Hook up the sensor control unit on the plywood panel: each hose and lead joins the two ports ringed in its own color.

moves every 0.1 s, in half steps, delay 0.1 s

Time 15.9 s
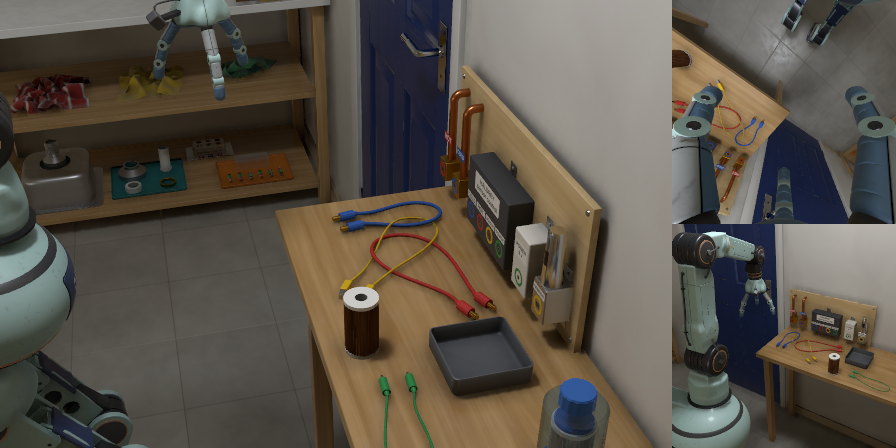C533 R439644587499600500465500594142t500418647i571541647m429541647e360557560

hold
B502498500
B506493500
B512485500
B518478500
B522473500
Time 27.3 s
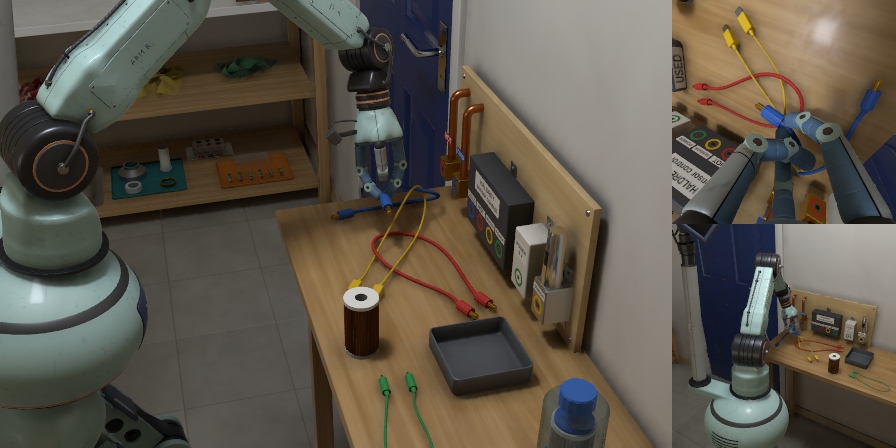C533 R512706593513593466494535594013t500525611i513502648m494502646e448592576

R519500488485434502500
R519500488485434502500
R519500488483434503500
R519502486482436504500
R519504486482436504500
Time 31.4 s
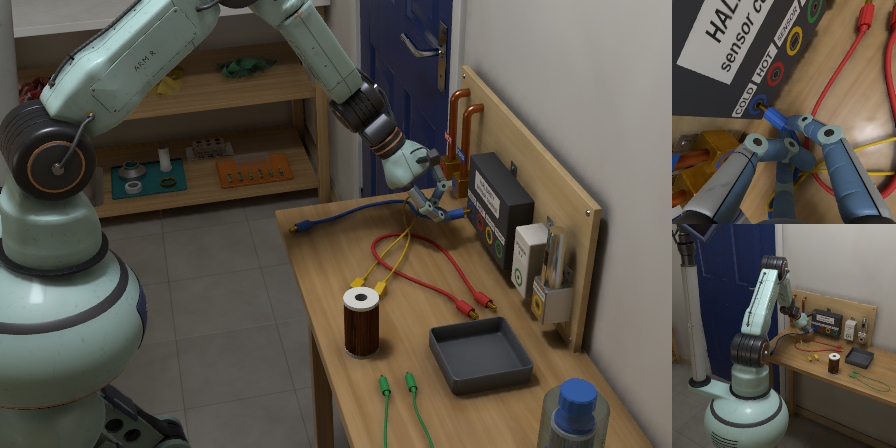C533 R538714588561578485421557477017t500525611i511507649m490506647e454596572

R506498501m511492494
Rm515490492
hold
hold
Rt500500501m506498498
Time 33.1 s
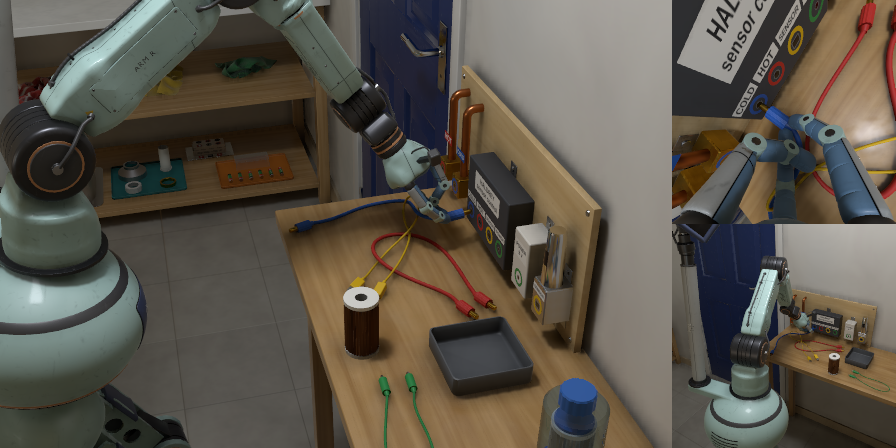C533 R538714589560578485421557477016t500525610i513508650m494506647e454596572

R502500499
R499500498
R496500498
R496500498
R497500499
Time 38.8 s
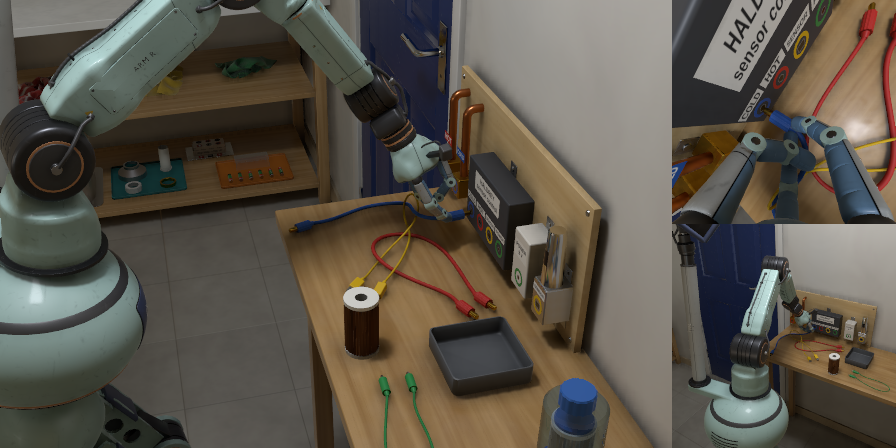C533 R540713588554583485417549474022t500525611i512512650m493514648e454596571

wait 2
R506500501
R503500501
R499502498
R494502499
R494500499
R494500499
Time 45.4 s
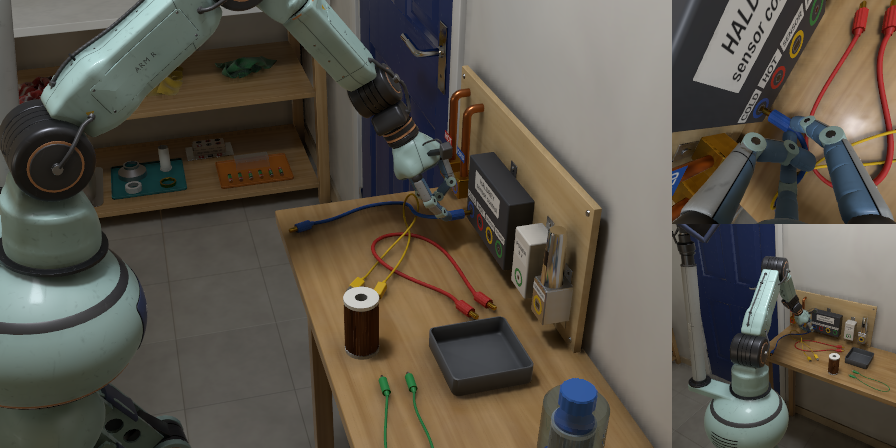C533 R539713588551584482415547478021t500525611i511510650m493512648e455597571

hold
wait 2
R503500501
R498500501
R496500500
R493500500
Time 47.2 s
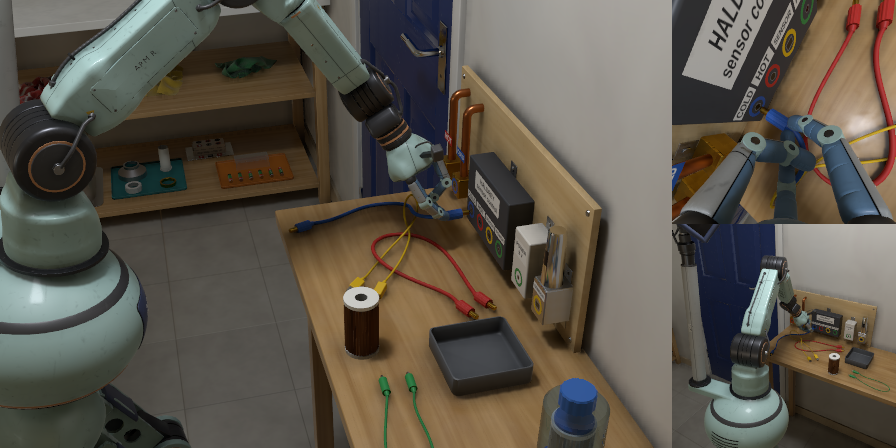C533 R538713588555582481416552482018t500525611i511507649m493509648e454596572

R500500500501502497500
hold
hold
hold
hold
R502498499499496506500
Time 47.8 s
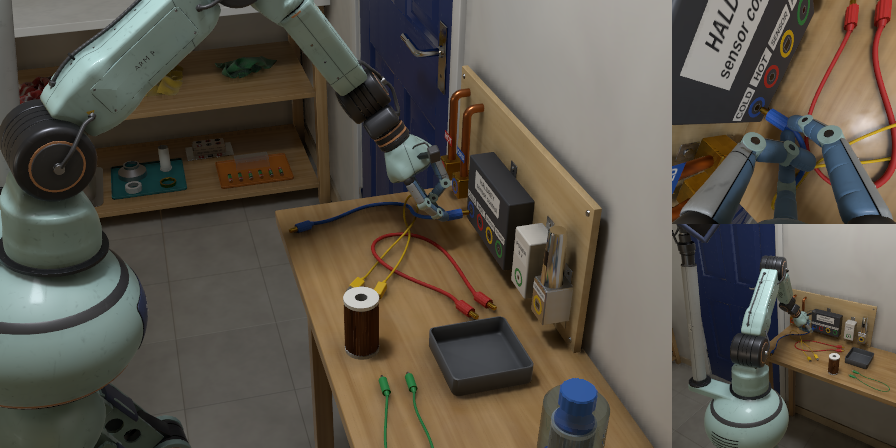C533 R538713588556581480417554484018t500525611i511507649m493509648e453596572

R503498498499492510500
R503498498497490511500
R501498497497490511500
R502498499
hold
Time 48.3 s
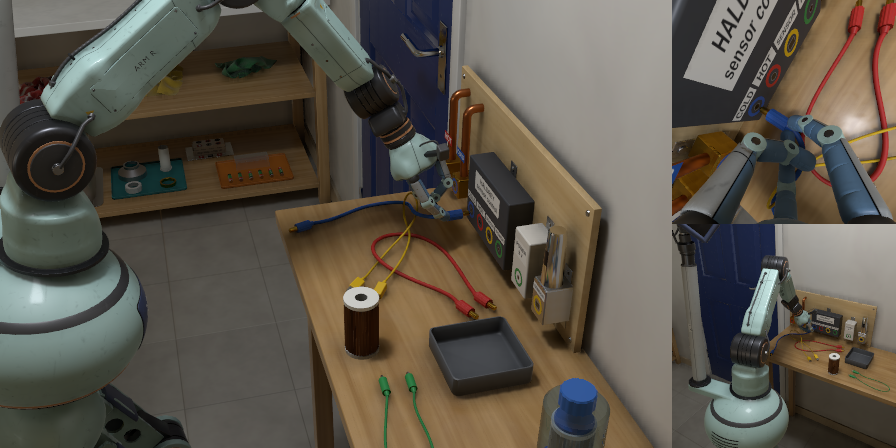C533 R538712588550585483414546477018t500525611i511507649m493509648e454596571

R500500500
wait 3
R501500502
R505502504501502497500
R507502503
R507500503
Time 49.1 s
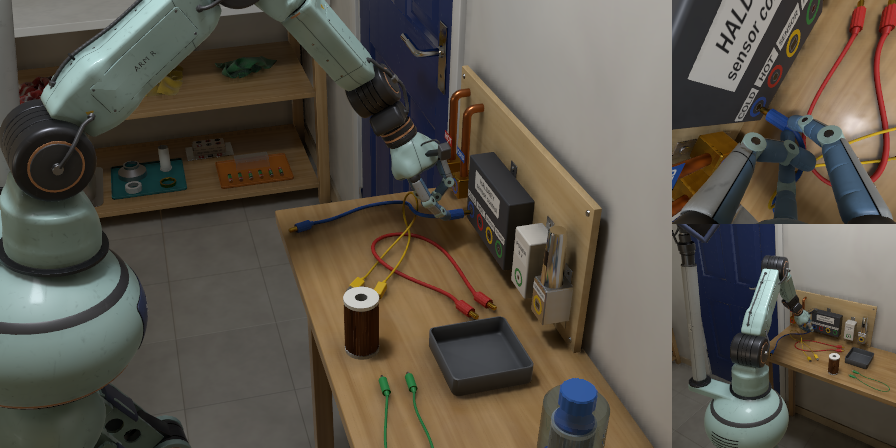C533 R539713588551584483414547478018t500525611i511507649m493509648e454596571

R508498502
R508500502
R508500502
hold
hold
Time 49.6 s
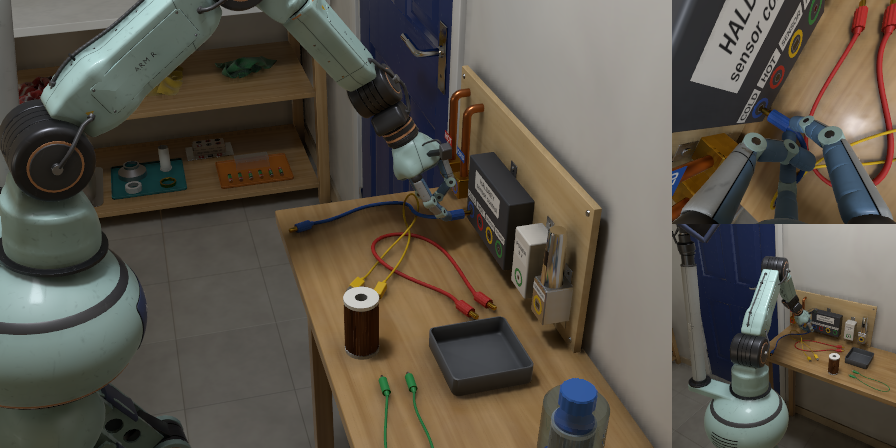C533 R539713588551584482414547478020t500525611i511510650m493512648e455597571

hold
Rm511498495
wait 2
R503500501
R499500498
R494500499
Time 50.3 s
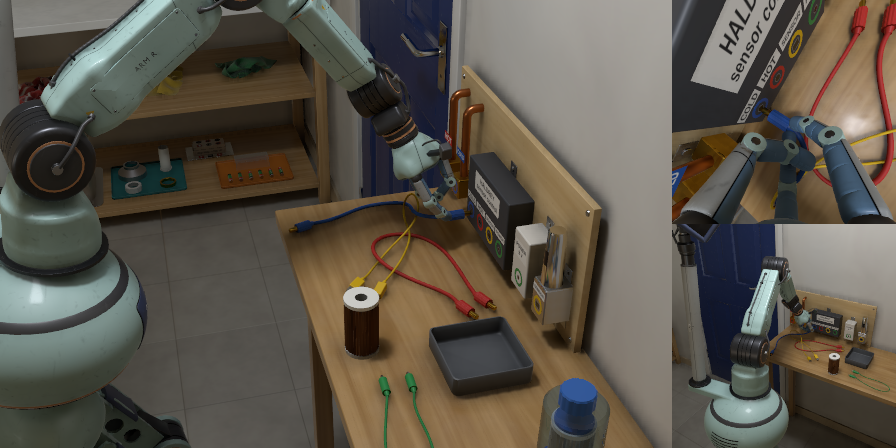C533 R539713588551584482414547478019t500525611i511509650m493511648e454597571

R494500499
R496500500
R497500499m511501495
hold
Ri486495493
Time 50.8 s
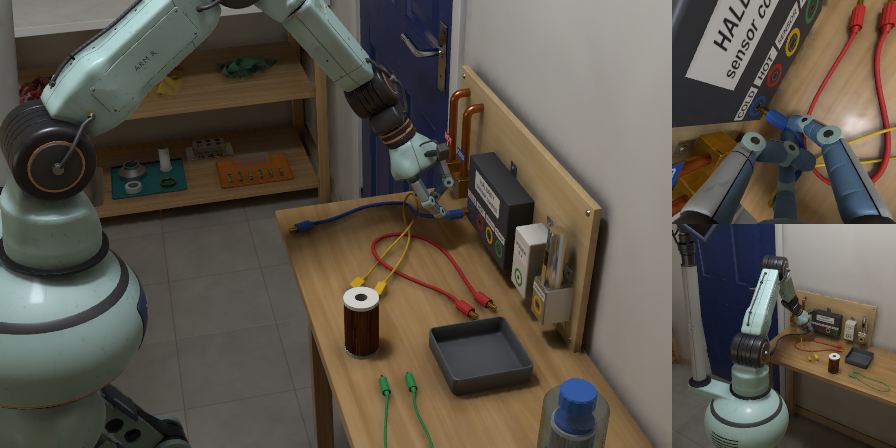C533 R538713588551584483415547478018t500525611i511507649m493509648e454596571

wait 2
R499496498
R496492498499498503500
R495490496
R495492496499498503500
hold
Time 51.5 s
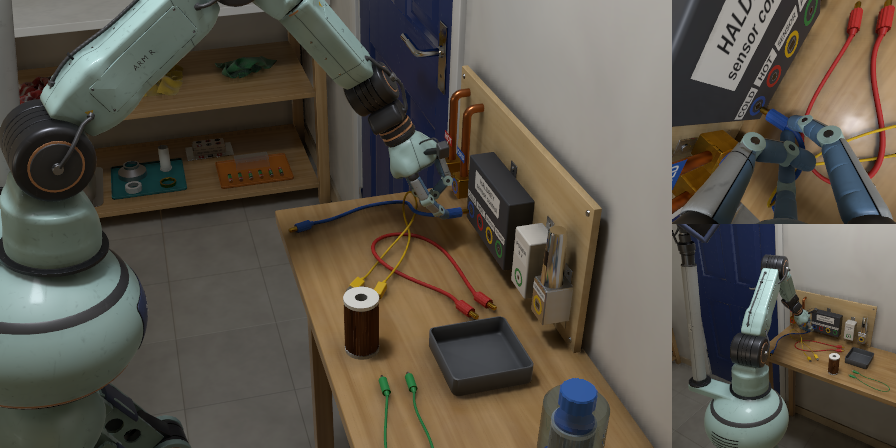C533 R537711588550585483414546477018t500525611i511507649m493509648e453595570

R499498498
hold
hold
hold
hold
R503500501501502497500
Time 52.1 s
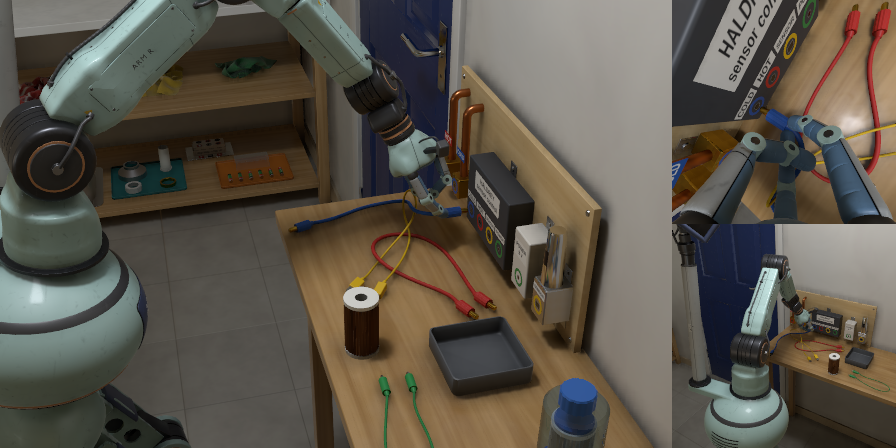C533 R537711587550585483414546477018t500525611i511507649m493509648e453594570

R507500503501504494500
R508502502
R508500502
R508500502
R506500501
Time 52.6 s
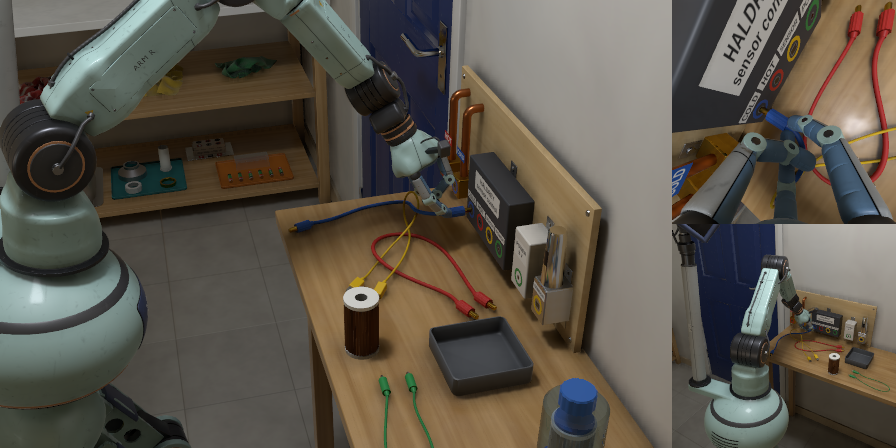C533 R539711588551584482415548479018t500525611i511507649m493509648e453595570

R503500501
hold
hold
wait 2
R502500499501498494500
R500500500501498490500
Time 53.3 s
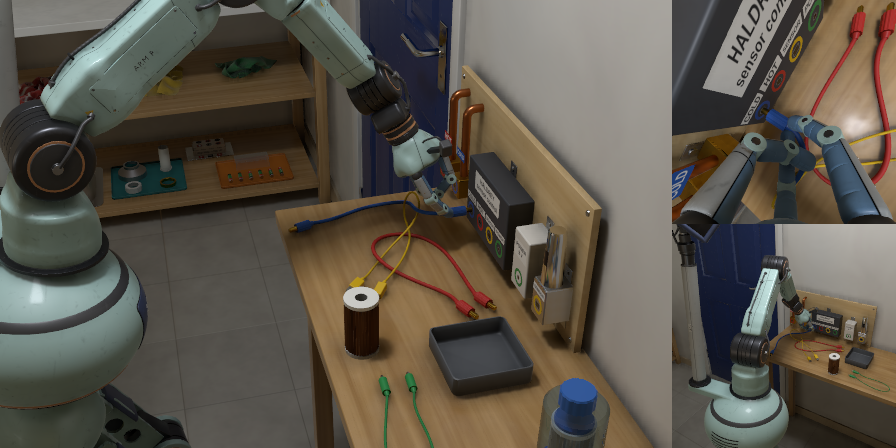C533 R539711588551584482415548479018t500525611i511508649m492510648e454595570

R500500500502496485500
R500500500502494480500
R500500500501494478500
R500500500502496480500
R501500502503496482500
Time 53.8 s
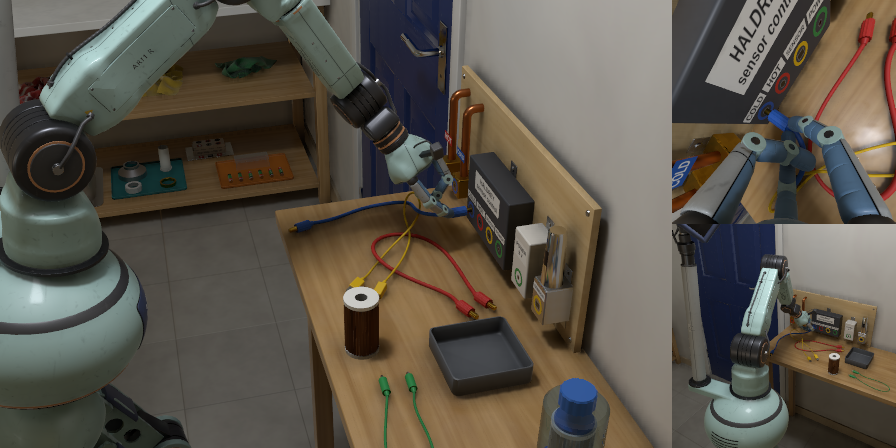C533 R540711588564576486423560476019t500525611i510508649m492511648e453594571

R501500502503496486500
hold
hold
hold
hold
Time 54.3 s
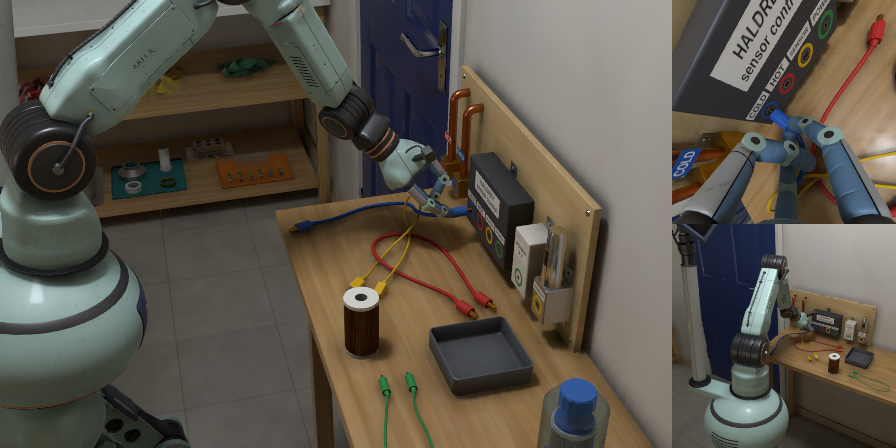C533 R539711588571570489430567475019t500525611i510509649m492512648e453595571

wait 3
R502498499
R506498501
R511498503
R515498502499500498500
R518498503
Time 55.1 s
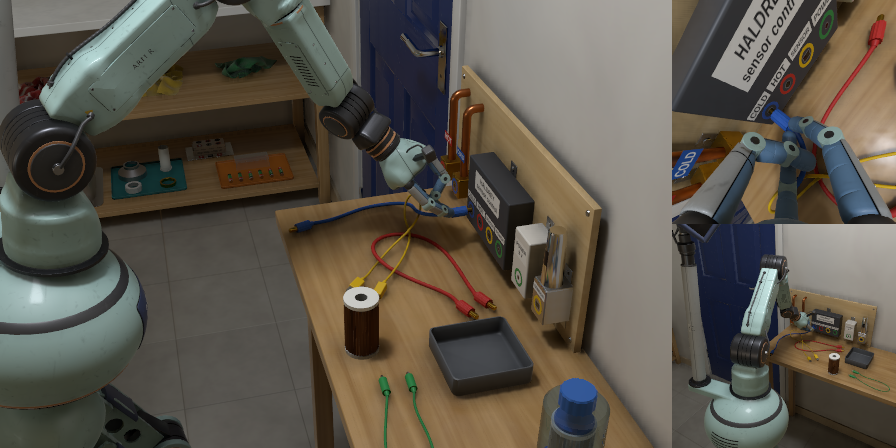C533 R540710588571570489430567475020t500525611i510510649m492513648e453595571

R517498504
R519496504
R522496505i487490492m511495494
R523496507i487488492m511493494
R520498506
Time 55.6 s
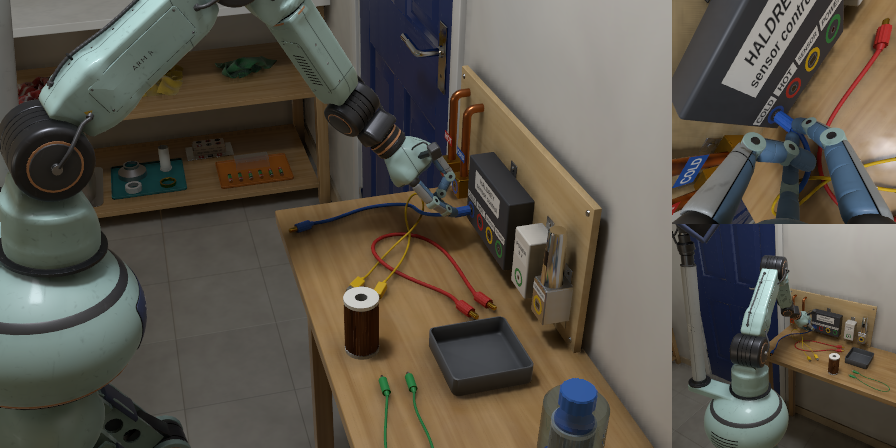C533 R542710589571570488430567475025t500525611i510514650m492517648e453596571

Ri486489493m512493494
hold
hold
hold
R507504500
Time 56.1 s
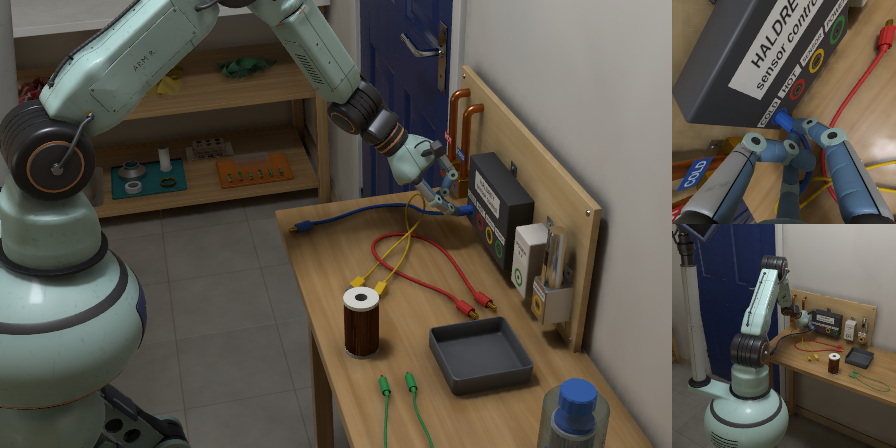C533 R543709589570570488430567475026t500525611i510515650m492518648e454596571

R499506498
R493508497
R492506495
R493504497i486494493m512498494
R496502498i487497494
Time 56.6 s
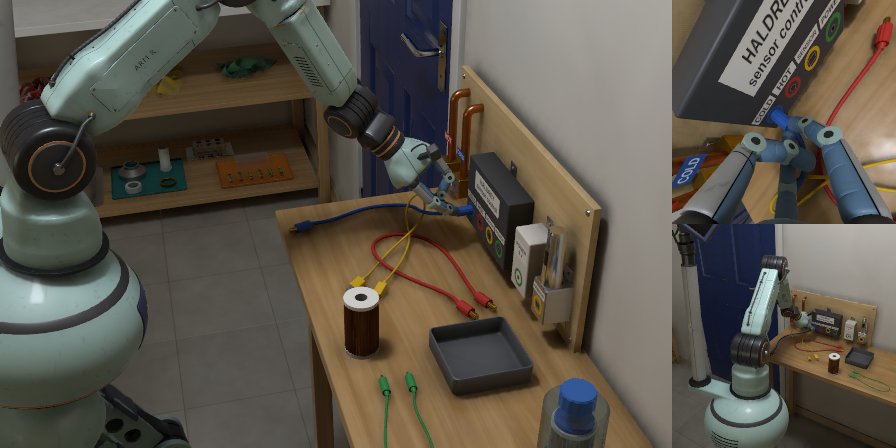C533 R542710589571569488430567475018t500525611i509508649m492511648e453596571

Rm512501495
Ri488498495
Ri502501500m496502500
Ri504502500m493504500
Ri505503500m490506499
Rm496504500
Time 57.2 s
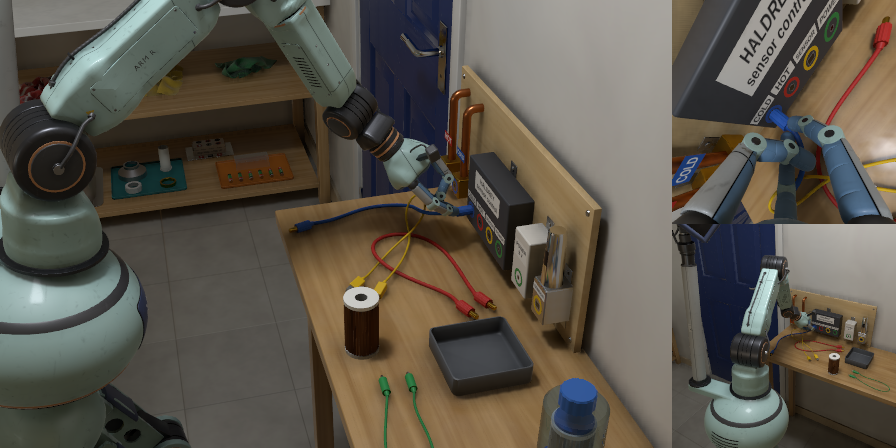C533 R541711588571569488430567475021t500525611i511508649m488512647e453596571

Ri502500499m499498500
Rm501495500
Ri501499498m501495499
hold
Rm500498499
hold
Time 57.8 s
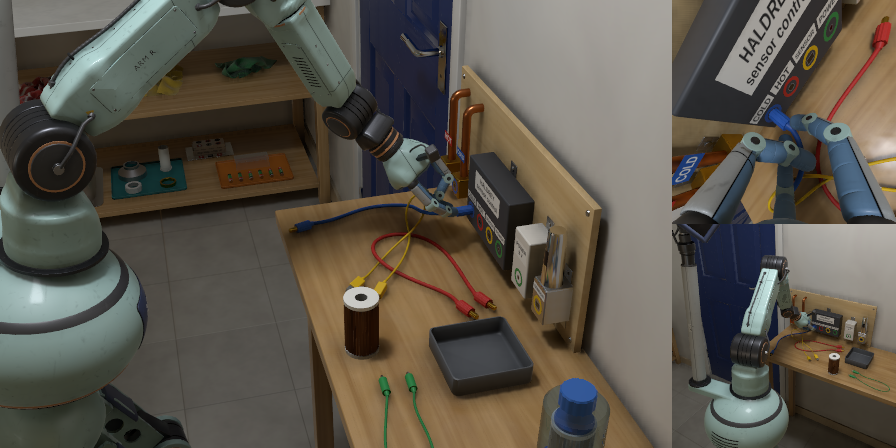C533 R541711588571569488430567475024t500525611i514508647m486510646e453596571

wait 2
R497496499
R494490501
R489478502503504498500
R485468502507508496500
R477460505511518495500
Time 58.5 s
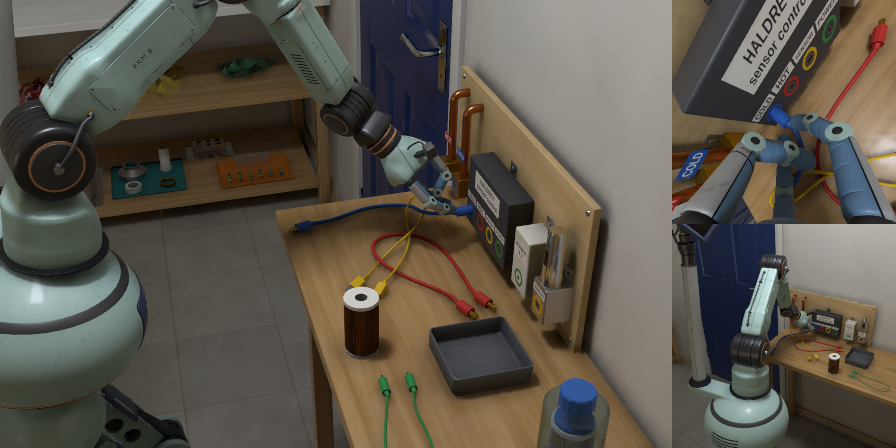C533 R540708589571569488431568476024t500525611i515509647m485509646e452594571

R470458509515528493500
R461460513521540492500
R454468513525550491500
R449480516525556491500
R445488518526560493500
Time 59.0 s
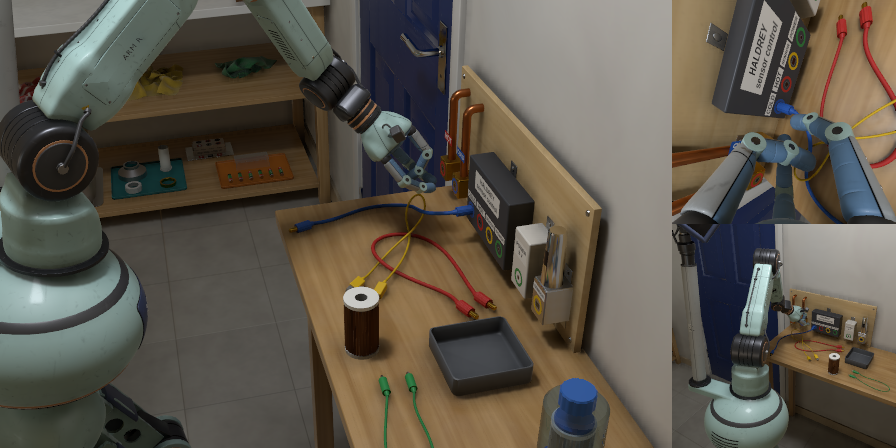C533 R531698591571567478433574509024t500525611i515509647m485509646e444587573

R445494518525562494500
R450498517523562495500
R453500515523562495500
R455500514520560494500
R456500516521562496500
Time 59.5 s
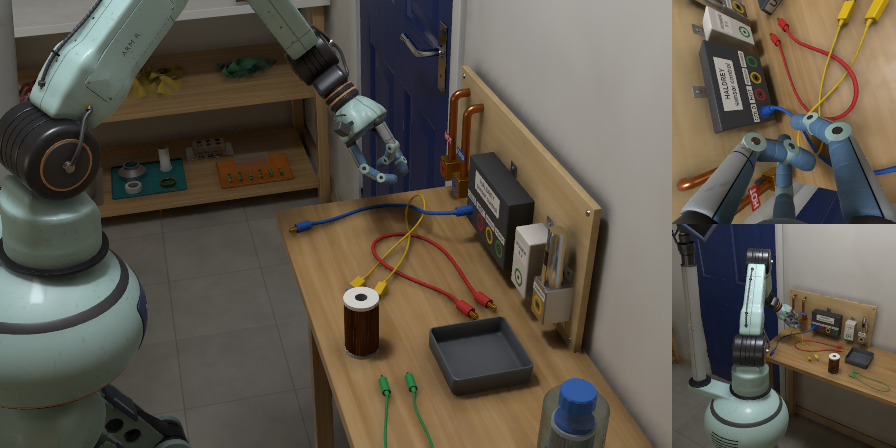C533 R516696595557570457458570558024t500525611i515509647m485509646e440587581

R457502515519564497500
R457502515519566500500
R457500515519566500500
R457502515517566504500
R459506514516566507500
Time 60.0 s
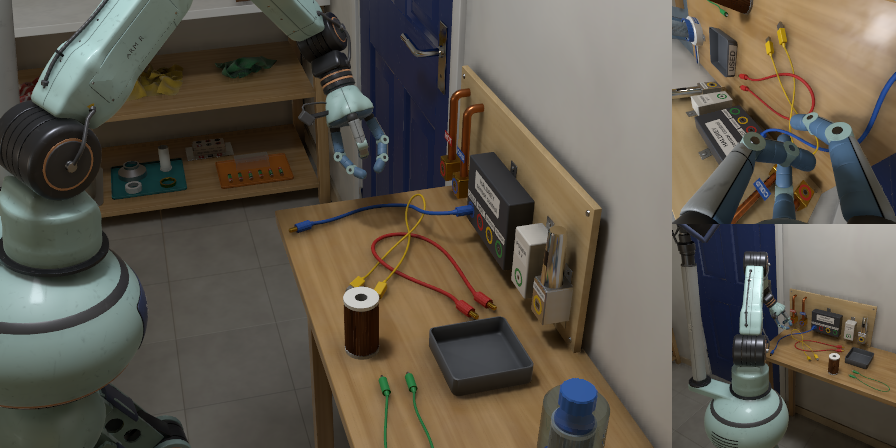C533 R503696598528578444504558582024t500525611i515509647m485509646e440591585

R459518514511568510500
R459530514509568514500
R460544516504566518500
R462554514502564522500
R464564513500562526500
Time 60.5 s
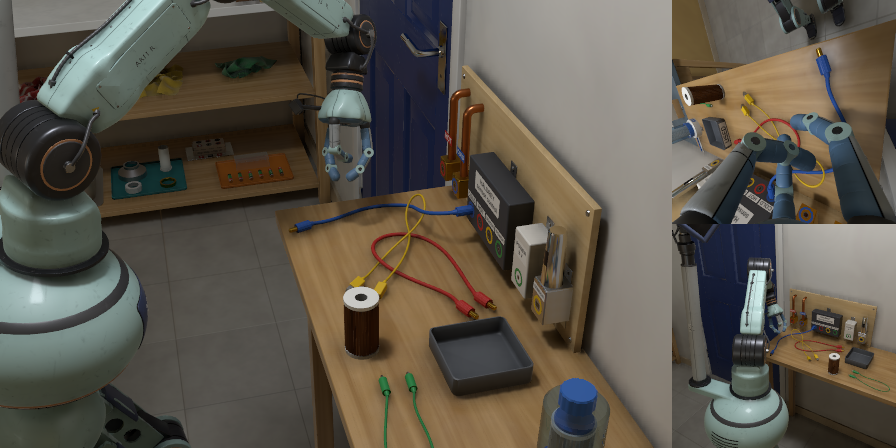C533 R491702603485583447548553570024t500525611i515509647m485509646e447601587

R467566511497558525500
R474560507498550523500
R482548504497538518500
R489532502499526513500
R496520500499516510500
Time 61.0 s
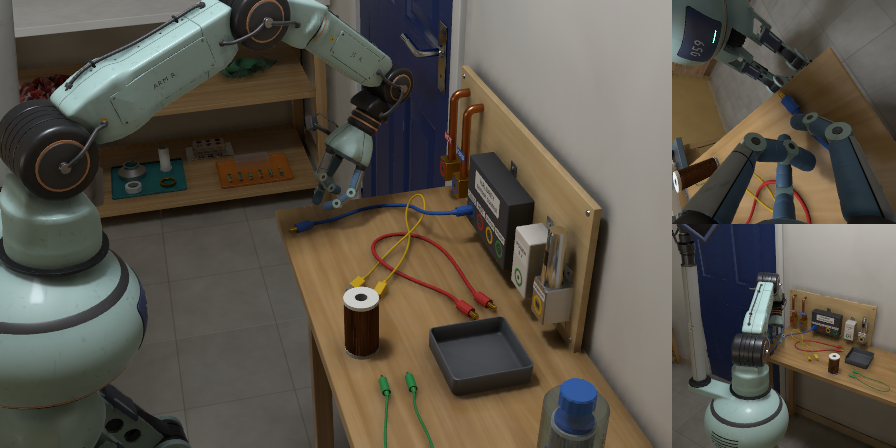C533 R481718606445575462563566540024t500525611i515509647m485509646e459620588

R500510500500508504500
hold
hold
hold
hold
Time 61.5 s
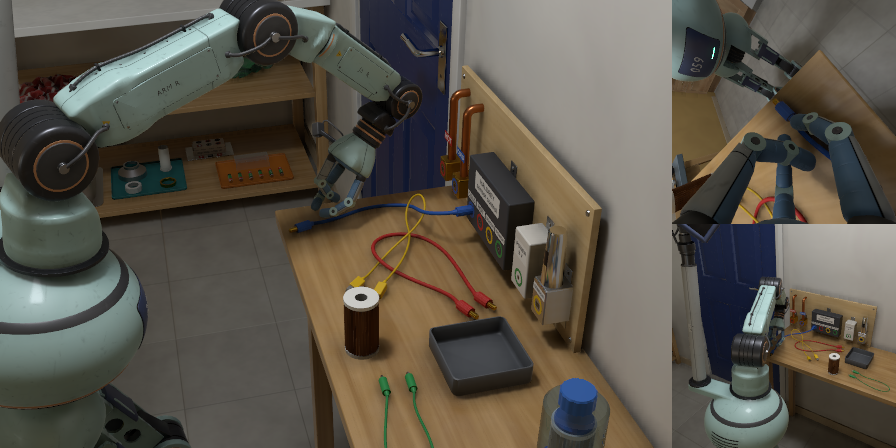C533 R481720607440572466563569535024t500525611i515509647m485509646e461624587

R491508496
R483516492
R482526490
R486532492500502500500
R492526495
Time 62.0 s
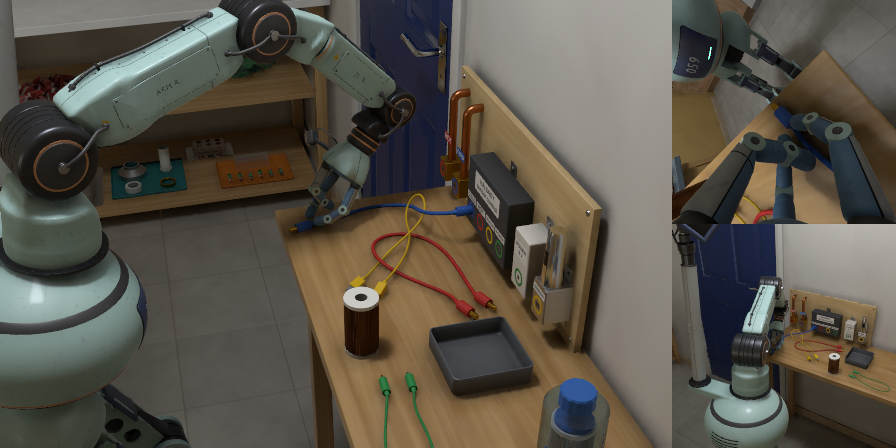C533 R477724605440572466563569535024t500525611i515509647m485509646e461624587

R499516498
R500508500
Rm500500501
Ri500503501m500501502
Ri501504501m499503502
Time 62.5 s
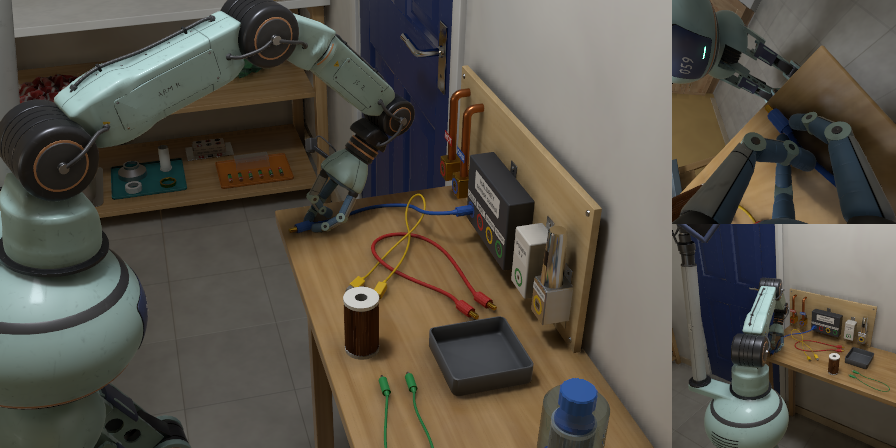C533 R477727605439572467563569535023t500525611i515507646m485507646e461626587

Ri501505501m499504502
Ri502507501m498506502
Ri502507502m497507502
hold
hold
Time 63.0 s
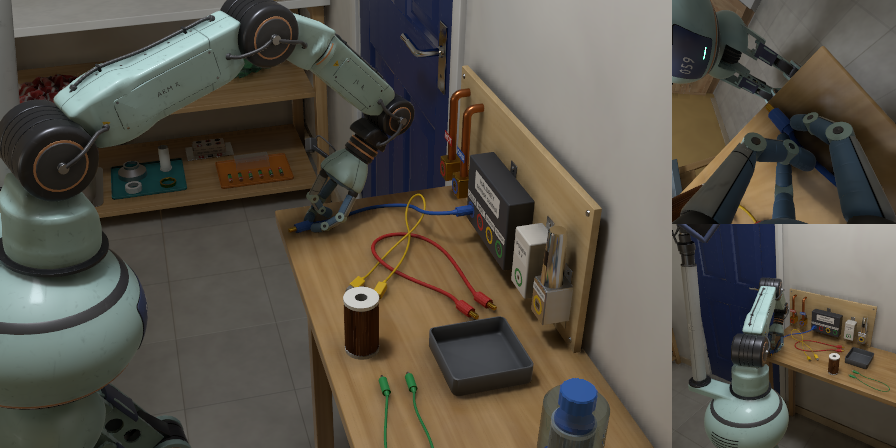C533 R477727605439572467563569535023t500525611i515509646m486508647e461626587

Ri491494499m510494498
Ri489493499m513493498
Rm512493498
Ri491497499
Ri490499498m510497497
Ri490499498m511497497
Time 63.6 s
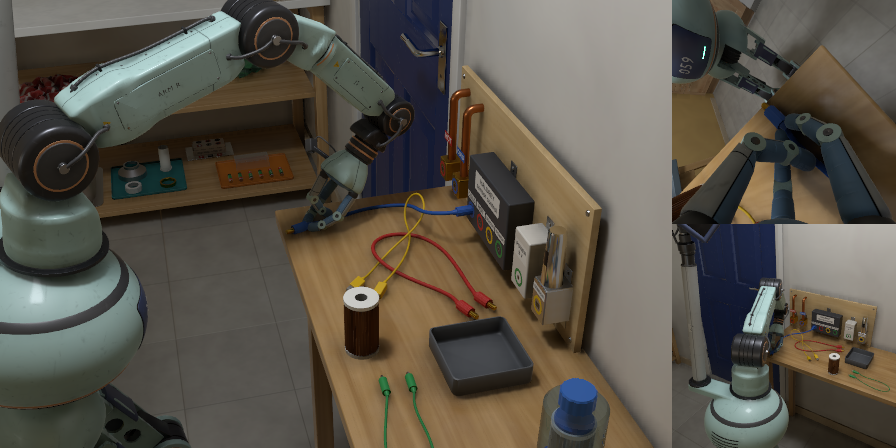C533 R477728605439572467563569535015t500525611i511503648m490503648e461626587

Rm512496496
hold
hold
hold
R500496500
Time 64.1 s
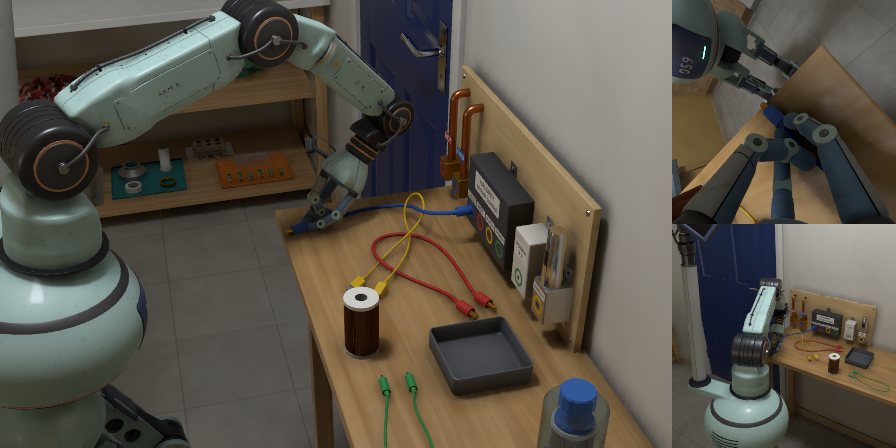C533 R477727605439572467563569535015t500525611i511502650m491502649e461626587

R497490499499502498500
R496480500500506496500
R494470501500510493500
R493464500501520490500
R491464501500528486500
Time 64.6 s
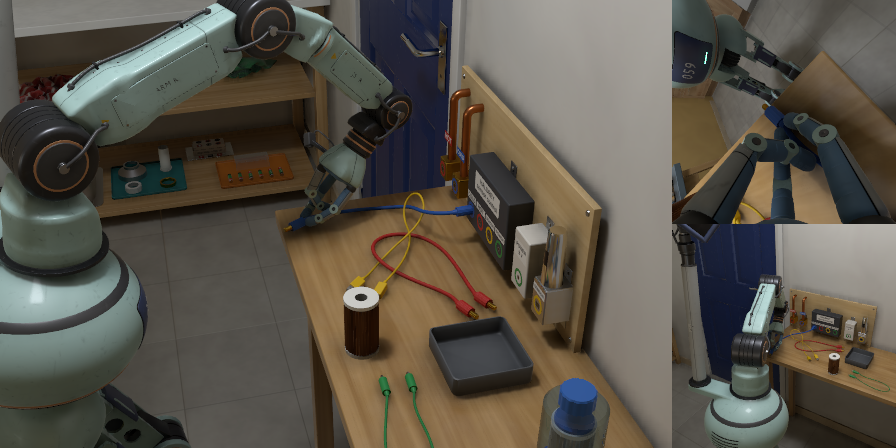C533 R476723605440574469567567532015t500525611i511502650m491502649e460620586

R492466503500538481500
R492472505499546479500
R492476505498554478500
R490480506498560478500
R491482508497564481500
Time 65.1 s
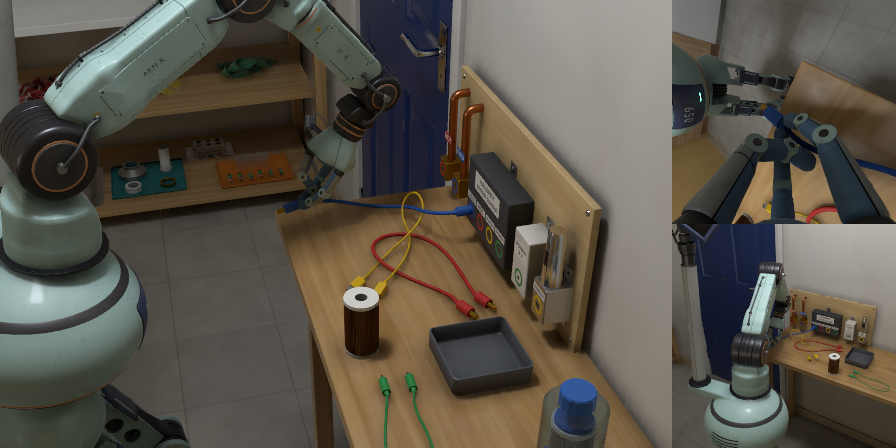C533 R474716607447584490584554502015t500525611i511502650m491502649e455603578

R493484507497564481500
R494484509497564481500
R494484509497564483500
R496484509498566485500
R501486509500564486500
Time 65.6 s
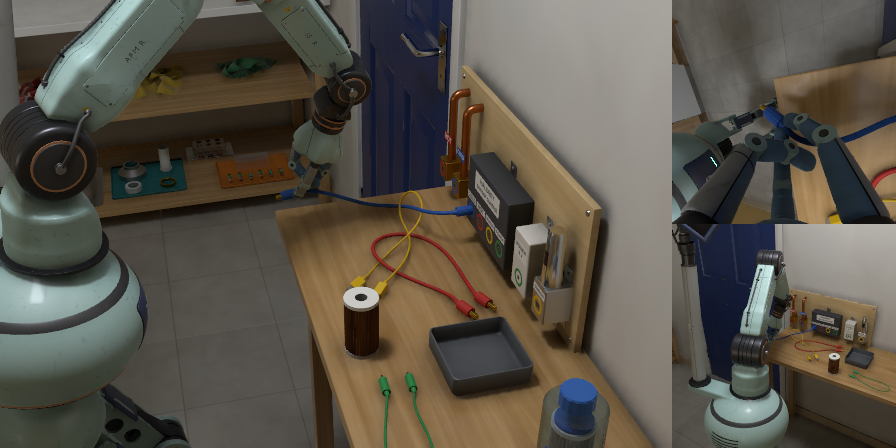C533 R472712610465593514578537450015t500525611i511502650m491502649e446587571

R509488511500564486500
R518490510500564486500
R526490512503566486500
R532492513506564487500
R534492512508562486500
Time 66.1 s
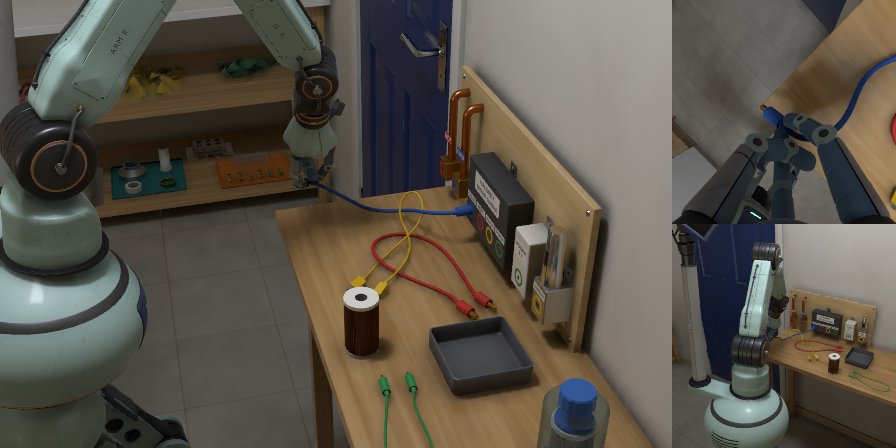C533 R476709613491595529539530413015t500525611i511502650m491502649e438579566

R534494512510562486500
R535494511510562486500
R535494511509562487500
R535494514510562489500
R536494513511560488500
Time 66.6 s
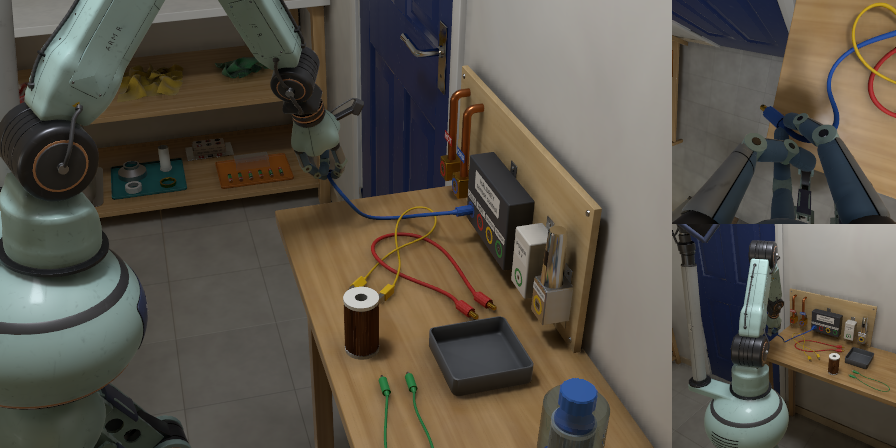C533 R487707616521592532488535407015t500525611i511502650m491502649e435577567

R543496504511558488500
R550498497515558486500
R562502490518558484500
R571508481520558483500
R579512472517556485500
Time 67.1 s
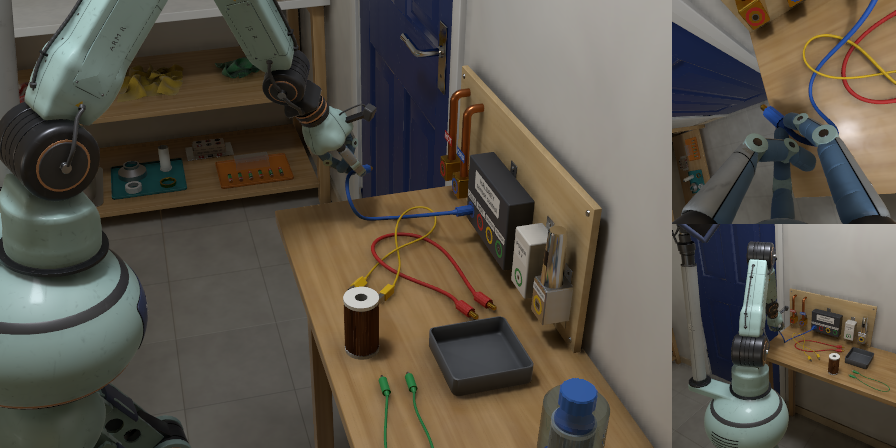C533 R500706616548585524447550432015t500525611i511502650m491502649e436579571

R583516467514554484500
R581518471510550486500
R572518479509542487500
R555516487507530489500
R539514494505520490500
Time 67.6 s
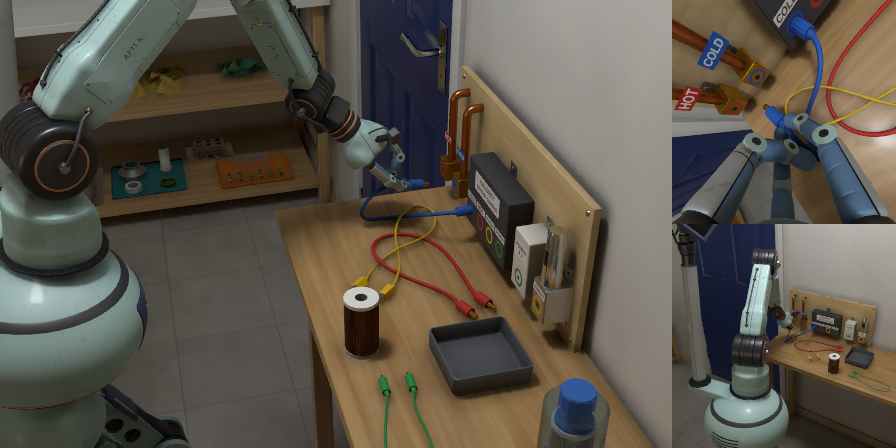C533 R522710608566575507430564469015t500525611i511502650m491501649e445589576

R525508498503512493500
R514504503
R506504501
hold
R500500500
